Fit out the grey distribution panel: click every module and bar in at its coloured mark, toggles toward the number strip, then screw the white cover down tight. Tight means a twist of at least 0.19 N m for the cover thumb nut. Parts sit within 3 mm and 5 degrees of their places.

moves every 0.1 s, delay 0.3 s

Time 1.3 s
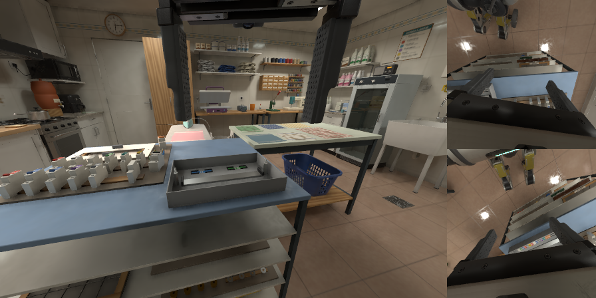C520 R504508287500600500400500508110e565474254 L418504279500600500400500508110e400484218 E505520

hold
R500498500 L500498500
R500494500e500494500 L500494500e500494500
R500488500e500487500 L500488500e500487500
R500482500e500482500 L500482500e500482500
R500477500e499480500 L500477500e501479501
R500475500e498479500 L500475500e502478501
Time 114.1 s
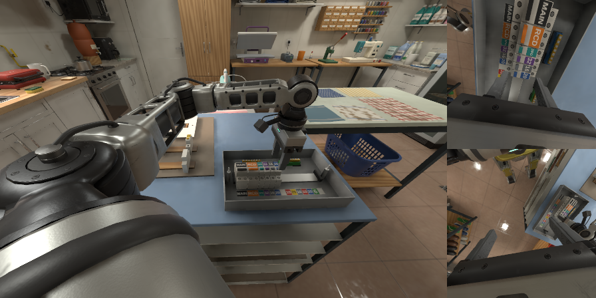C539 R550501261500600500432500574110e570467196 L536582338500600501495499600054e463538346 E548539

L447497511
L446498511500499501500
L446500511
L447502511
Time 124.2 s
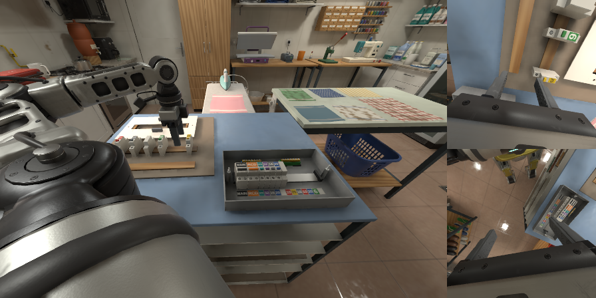C539 R550500261500600500432500574110e570467196 L454578358501600500495500600057e400531310 E548539

L449502512
L450502513
L450503513
L450504512
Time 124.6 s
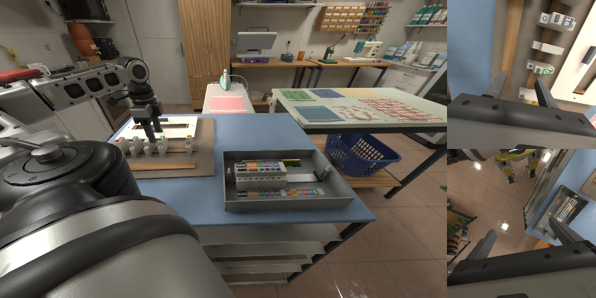C539 R550501261500600500432500574110e571468195 L431579364500600500494500600057e395531301 E548539

L450505512e499503498
L451505512
L457507511
L466508509
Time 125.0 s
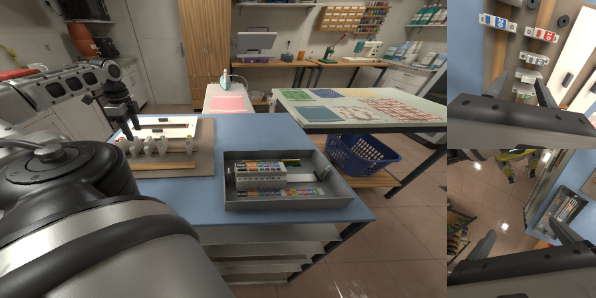C539 R550501261500600500432500574110e571468196 L408581369500600500494500600057e394531298 E548539

L479507505
L490506503
hold
L500501500
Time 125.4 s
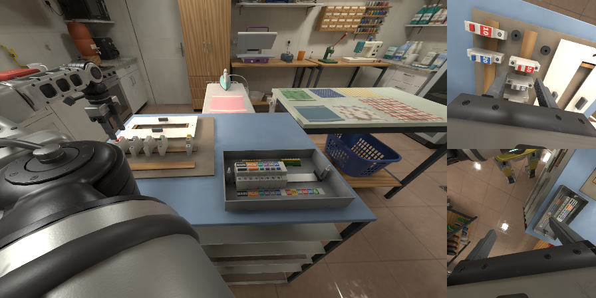C539 R550501261500600500432500574110e571467196 L393584372500600500494500600057e395531300 E548539

hold
L500500500
hold
hold
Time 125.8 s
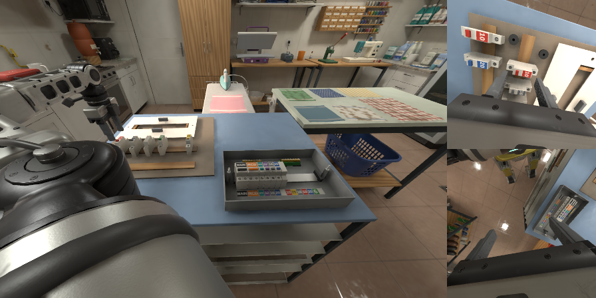C539 R550501261500600500432500574110e570467196 L392585373500600500494500600057e395531300 E548539

hold
L501516501
L501530502500499500500
L501525502
L500512500
L500504499
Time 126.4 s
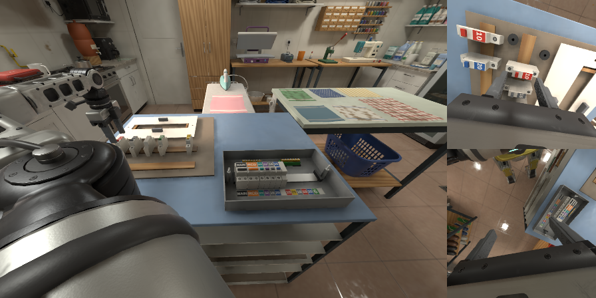C539 R550501261500600500432500574110e570467195 L392593373500600500493500600057e395533301 E548539

L500501500
hold
L500500500500500500477
hold
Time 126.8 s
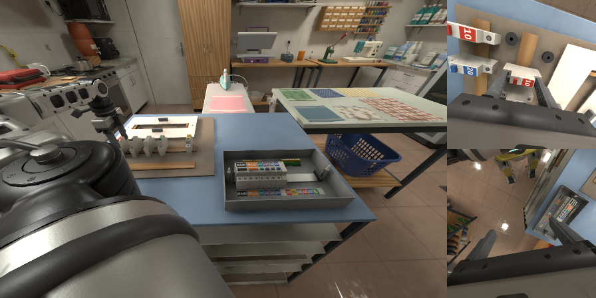C539 R550501261500600500432500574110e570467196 L392595373500600500493500600057e395533301 E548539

hold
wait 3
L500479500
L500459500
L500452500
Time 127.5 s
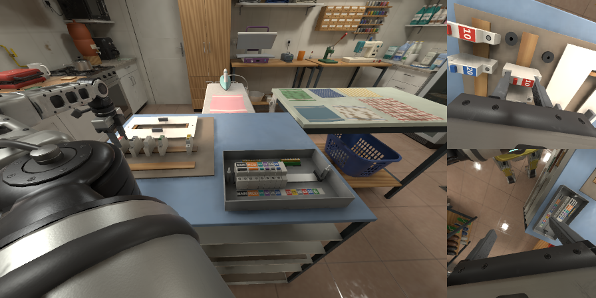C539 R550501261500600500432500574110e570467196 L393595373500600500493500600043e395533301 E548539

L503455499
L522468495e500499501
L542482491e499502498
L551489488
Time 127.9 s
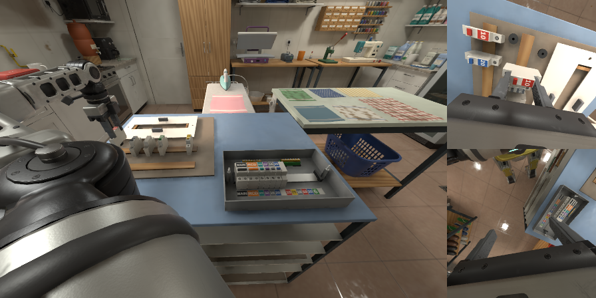C539 R550501261500600500432500574110e570467196 L393578373500600500493500600043e395529301 E548539

L552493487
L552495488e501491501
L553497488499501499500
L554498487
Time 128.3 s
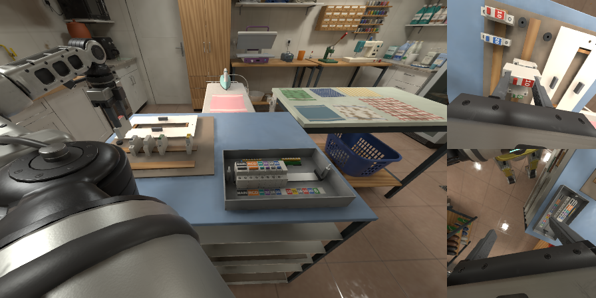C539 R550500261500600500432500574110e570467196 L410568369499600501493499600043e395528300 E548539

L554498487
L553498488
L553498488
L552499487
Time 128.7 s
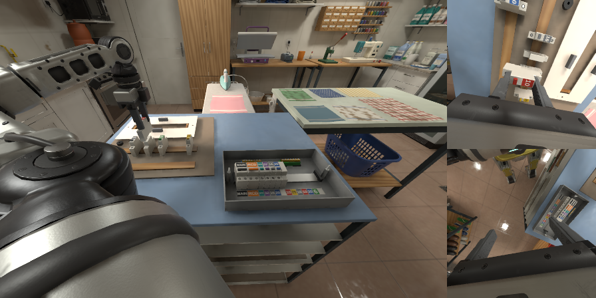C539 R550501261500600500432500574110e570467196 L437568363499600500494500600043e397527305 E548539

L552499487
L552499488
L553500488
L552500488
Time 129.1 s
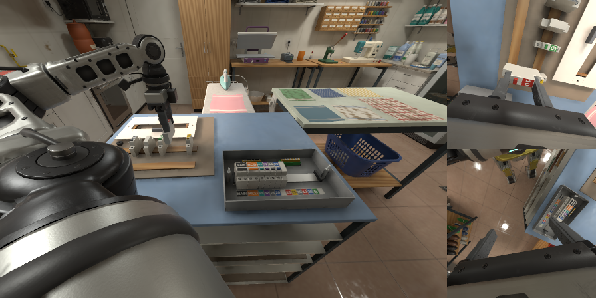C539 R550501261500600500432500574110e570467196 L457567358499600500494500600043e404529316 E548539

L552500488500501499500
L552500487
L552501487e544507528
L552501488500500500500e547504525
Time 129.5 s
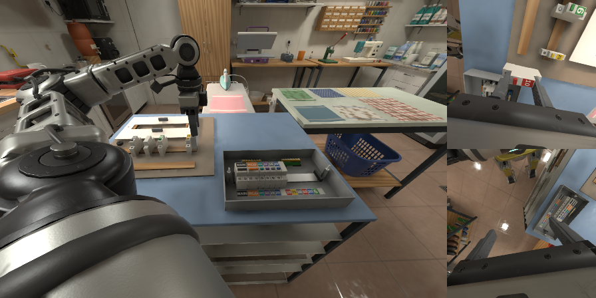C539 R550501261500600500432500574110e570467196 L481567353500600500494500600043e418533331 E548539

L552502488
L552502488
L552502488e548496512
Re501497499 L552503487e547490508
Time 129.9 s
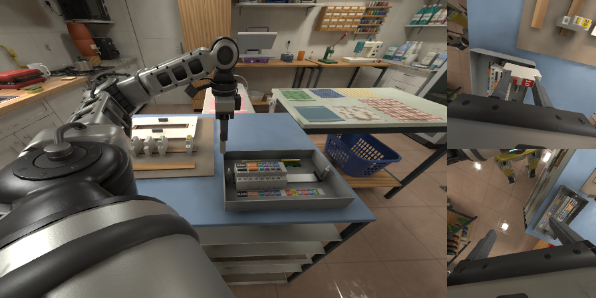C539 R550501261500600500432500574110e570468196 L504568348500600500495500600043e439536342 E548539

L552504487e549494505
L552506488e549500501
L550507489e548501497
L544509490e541501495
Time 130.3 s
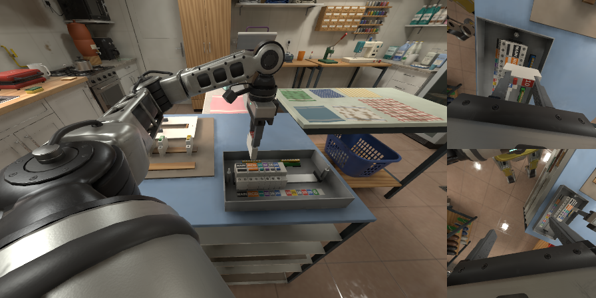C539 R550501261500600500432500574110e571468196 L527570342500600500495500600043e461535346 E548539

L536511491
L523510495500501499500
L510508498
hold
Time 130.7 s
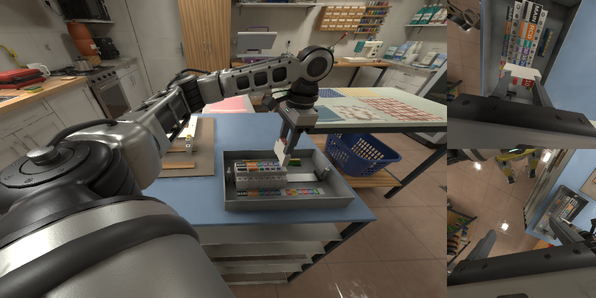C539 R550500261500600500432500574110e570467196 L548573338499600500495500600043e480535344 E548539

L500501500
hold
hold
hold
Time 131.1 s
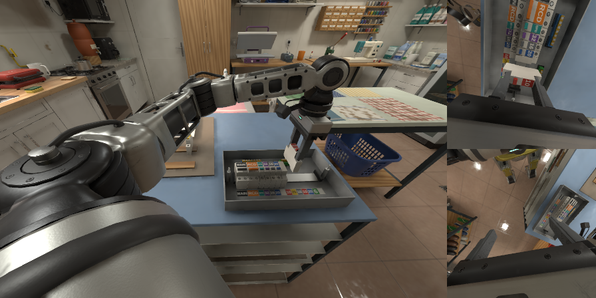C539 R550500261500600500432500574110e570467196 L553575337500600500495500600043e482536343 E548539

L499519500
L498537500
L498538500
L499528500
L499519499
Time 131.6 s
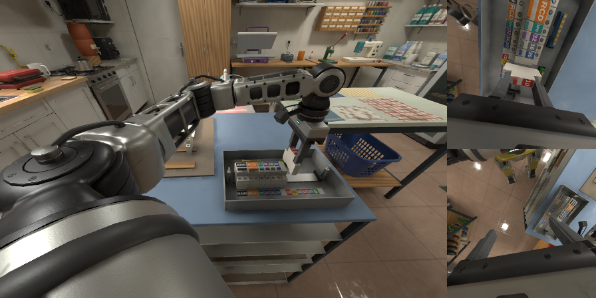C539 R550500261500600500432500574110e570467196 L552584337500600500495500600043e481540344 E548539

L499513499
L500511500
L500512500
L500515500
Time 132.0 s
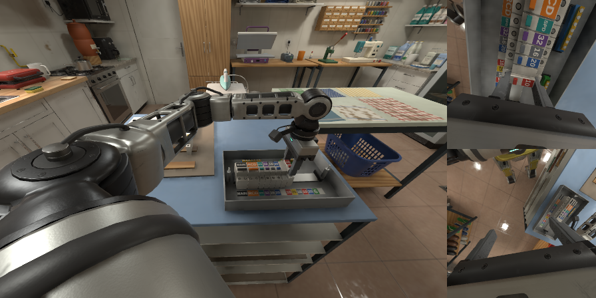C539 R550500261500600500432500574110e570467196 L552593337500600500495500600043e480545343 E548539

L500520500
L500520500500500500500
L500518500
L500509500
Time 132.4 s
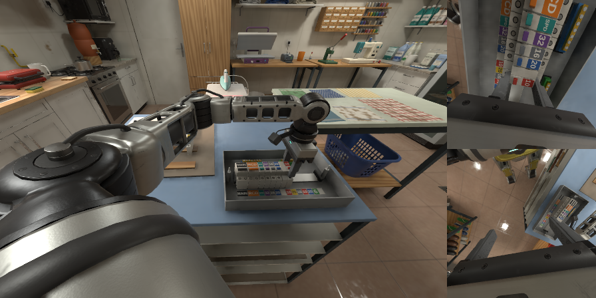C539 R550501261500600500432500574110e571468196 L553595337500600500495500600043e481545344 E548539

L500499500
L500497500
hold
hold
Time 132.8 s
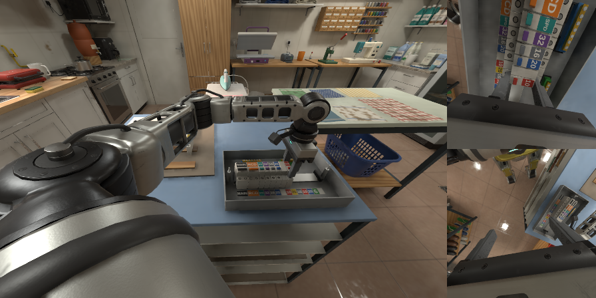C539 R550500261500600500432500574110e570467196 L552594337500600500495500600043e480545343 E548539

hold
L500497500500500500511
hold
hold
hold
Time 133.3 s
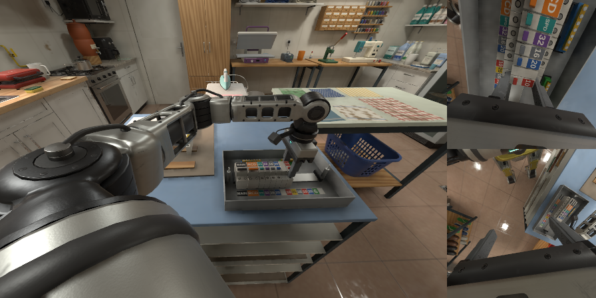C539 R550500261500600500432500574110e570467195 L552594337500600500495500600043e480545343 E548539

L500498500
L500484500e501490501
L497470501e500483502
L481471508
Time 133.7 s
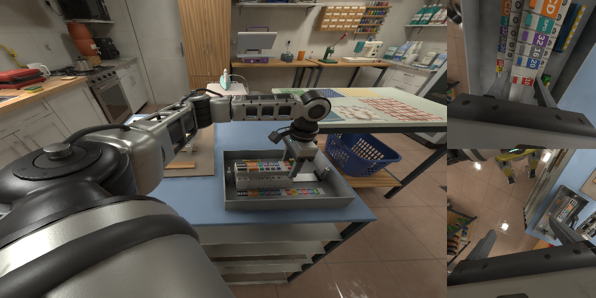C539 R550500261500600500432500574110e570467196 L552593337500600500495500600054e480545343 E548539

L464480516
L455487521
L454491522500499500503
L454495521
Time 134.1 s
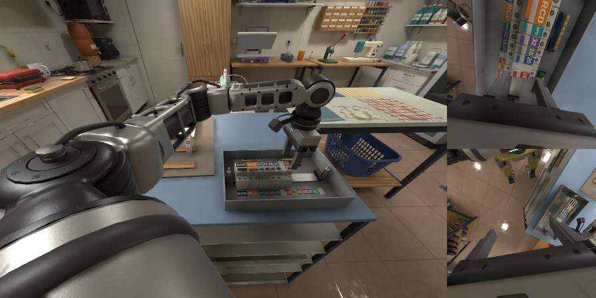C539 R550500261500600500432500574110e570467196 L546582339500600500495500600054e472539345 E548539

L454497521
L453498521
L454498522
L454498522
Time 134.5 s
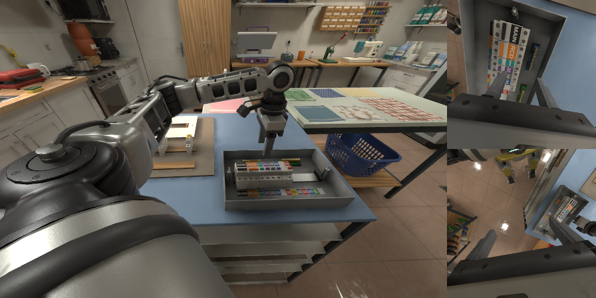C539 R550500261500600500432500574110e570467196 L523579350501600501494499600057e452538345 E548539

L454499521
L454501521
L454501522500499501500
L453502522
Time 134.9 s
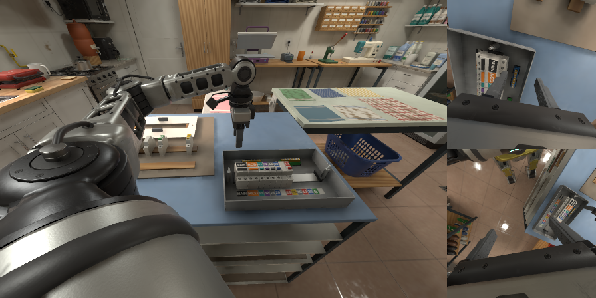C539 R550500261500600500432500574110e570467196 L505578358501600500495500600057e434537340 E548539

L453503521
L454504521
L456506521
L462509518
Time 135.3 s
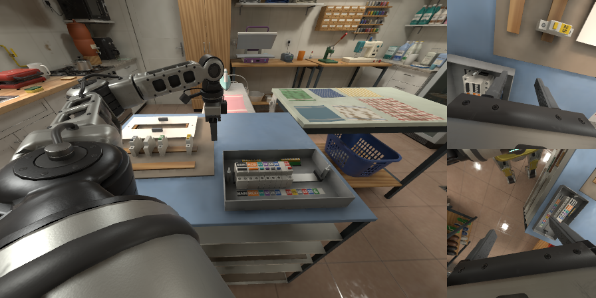C539 R550500261500600500432500574110e570467196 L484579367500600500494500600057e420535332 E548539

L469510514
L481509509
L491507504
hold
